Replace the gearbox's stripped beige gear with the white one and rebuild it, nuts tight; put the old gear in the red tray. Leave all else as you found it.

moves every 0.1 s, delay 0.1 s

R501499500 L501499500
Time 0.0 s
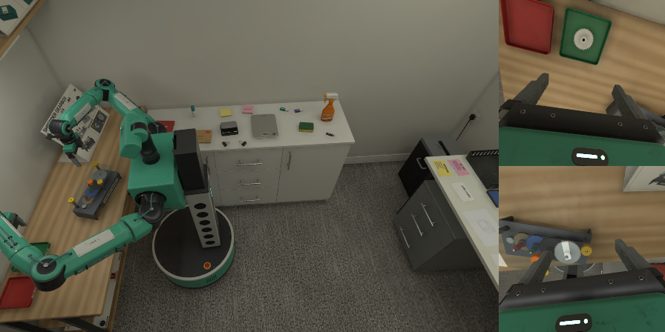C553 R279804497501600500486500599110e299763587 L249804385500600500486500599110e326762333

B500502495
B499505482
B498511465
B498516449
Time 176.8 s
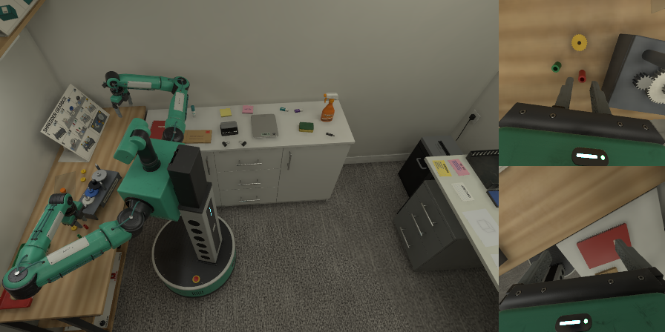C553 R314803589500600500528500596110e397781617 L289841420500600500520500598029e299771329

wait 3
L500500500
hold
hold
L501499499
L501500499
L501506499
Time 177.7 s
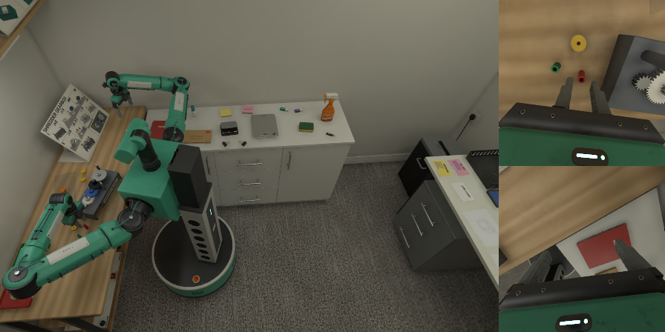C553 R314804589500600500528500596110e397781617 L289841420500600500520500598029e299771329

L501513499e497503502
L501517499
L501517499
L501514499
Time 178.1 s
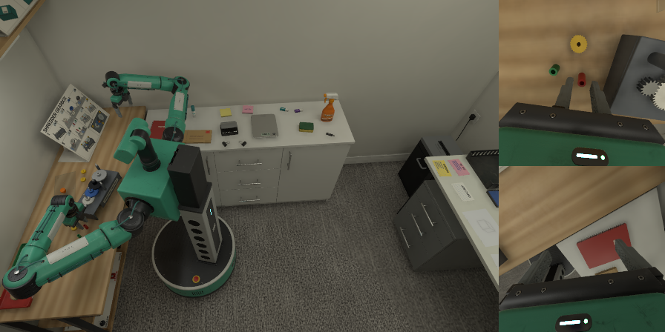C553 R314803589500600500528500596110e397781617 L289846420500600500520500598029e298772329

L501509499
L501505499
hold
hold
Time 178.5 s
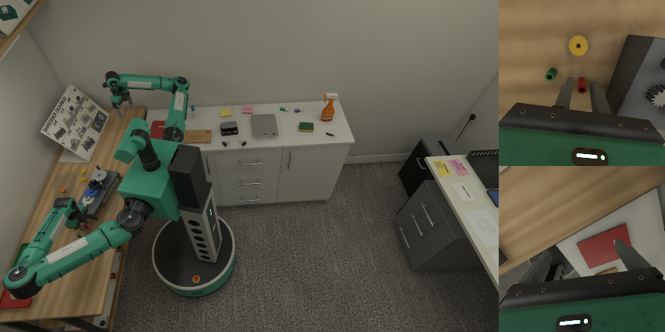C553 R314804589500600500528500596110e397781617 L289850420500600500520500598029e298775330

L500499500500500500471
hold
hold
hold
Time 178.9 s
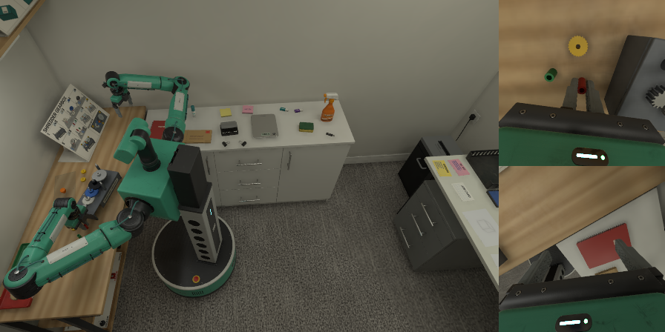C553 R314803589500600500528500596110e397781617 L289850420500600500520500598014e297775330

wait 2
L501487499
L501473499
L501458499e508481497
L501449499e509477498
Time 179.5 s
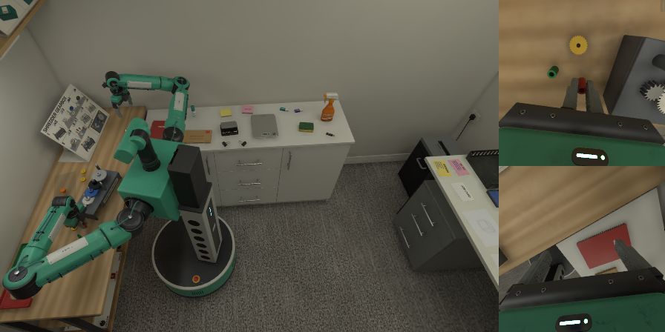C553 R314804589500600500528500596110e397781617 L289845420500600500520500598014e298773329

L501444499e509477499
L501445501e506479502
L501449511e499476512
L500456524e490473524
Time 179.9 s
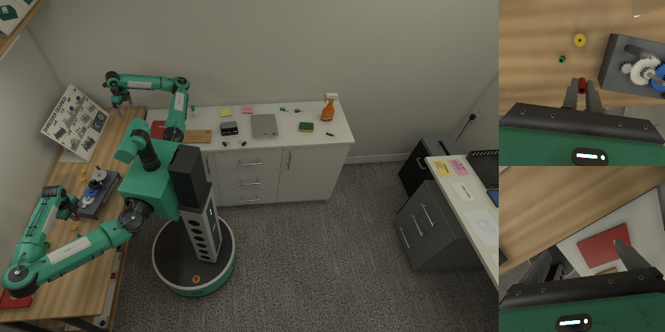C553 R314803589500600500528500596110e397781617 L289823420500600500520500598014e302764328

L498471539e479474538
L497487550e472479548
L497497554e472484553
L497501552e476488551
